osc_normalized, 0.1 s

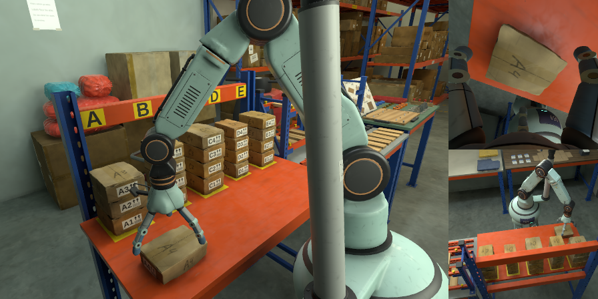R 280 298 86, 0 0 -100, -2 -100 0, 142, tips 0 -91 141, 79 46 141, -79 45 141. Base. Camera -238 573 545, 68 -63 -37, -68 -73 -2

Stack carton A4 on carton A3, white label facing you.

[-0.007, 0.002, -0.019, -0.001, 0.000, 0.006, -1.00, 0.000, 0.012, 0.007, -0.017, -0.006, 0.010, 0.016, -0.007, 0.010, 0.000, 0.000, 0.000]
